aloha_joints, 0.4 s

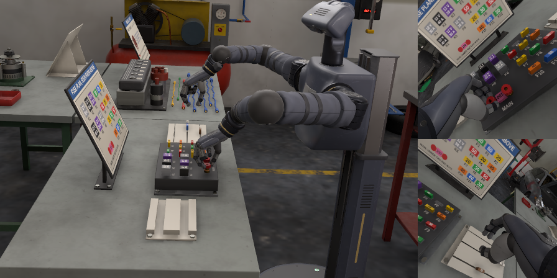R joints 95 79 -86 126 -113 74 -126, 481 -323 983, 0 0 -100, 100 -7 0, 23, tips 14 28 124, 24 66 125, 6 65 125, -10 40 66, -22 39 60. L joints 102 32 -114 127 49 -71 98, 461 60 881, 0 0 -100, -99 16 0, 11, tips 29 -34 123, 23 -63 125, 6 -56 124, -10 -43 56, -22 -42 51. Torso joints 629. Base. Camera 658 1615 1554, -12 -93 -35, -99 11 5
[1.782, 0.554, -1.986, 2.211, 0.847, -1.231, 1.706, 0.11, 0.029, -0.034, 0.123, 0.023, -0.063, 0.125, 0.006, -0.056, 0.124, -0.010, -0.043, 0.056, -0.022, -0.042, 0.051, 1.667, 1.378, -1.505, 2.197, -1.972, 1.288, -2.198, 0.24, 0.014, 0.028, 0.124, 0.024, 0.066, 0.125, 0.006, 0.065, 0.125, -0.010, 0.040, 0.066, -0.022, 0.039, 0.060, 0.629, 0.000, 0.000, 0.000]

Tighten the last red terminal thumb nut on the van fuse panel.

[1.800, 0.556, -1.969, 2.216, 0.877, -1.234, 1.693, 0.21, 0.029, -0.028, 0.123, 0.023, -0.069, 0.126, 0.005, -0.062, 0.124, -0.011, -0.043, 0.056, -0.021, -0.041, 0.051, 1.603, 1.502, -1.511, 2.070, -1.926, 1.138, -2.435, 0.23, 0.015, 0.028, 0.124, 0.024, 0.065, 0.125, 0.006, 0.065, 0.125, -0.010, 0.040, 0.066, -0.022, 0.039, 0.059, 0.629, 0.000, 0.000, -0.001]
